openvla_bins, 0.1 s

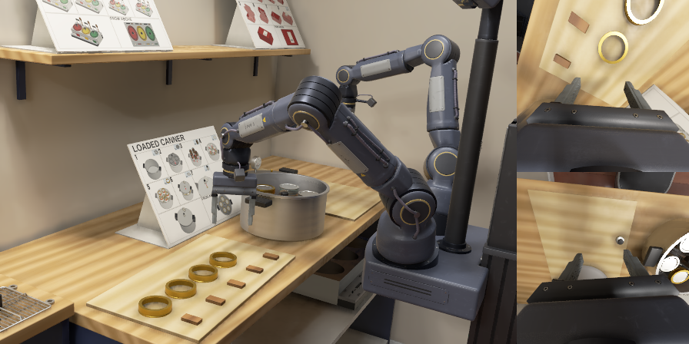R 285 -103 1976, -7 97 25, -33 21 -92, 76. L -68 123 1512, -7 96 26, -100 -5 -7, 82. Base. Camera 613, 7 -97 -25

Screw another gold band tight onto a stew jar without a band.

128 128 128 128 128 128 175 124 139 120 129 118 125 190 128 128 128
